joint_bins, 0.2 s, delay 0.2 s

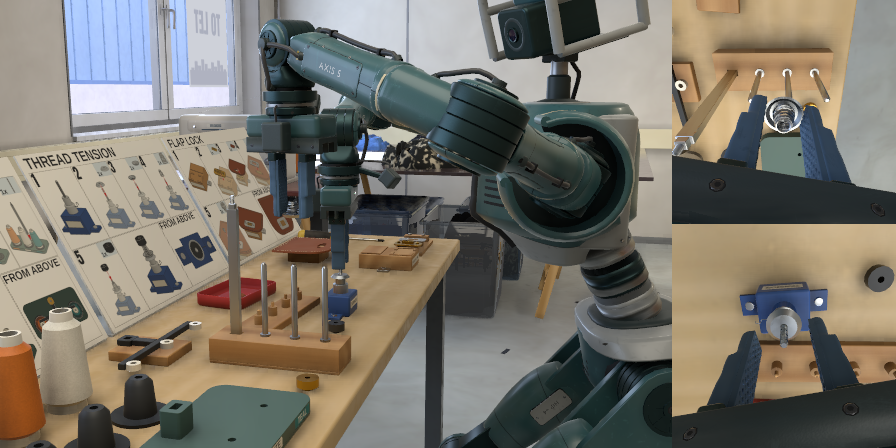R joints 108 -3 -98 86 -71 83 -93, 377 106 90, 0 0 -100, 0 100 0, 40. L joints 122 63 -97 102 109 -108 108, 412 324 206, -1 0 -100, -92 38 1, 29. Torso joints 262. Base. Camera 233 1295 358, 12 -98 -17, -99 -12 -1

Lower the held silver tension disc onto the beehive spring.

136 149 127 151 134 127 129 109 125 122 129 137 131 135 143 0 127 128 128 128
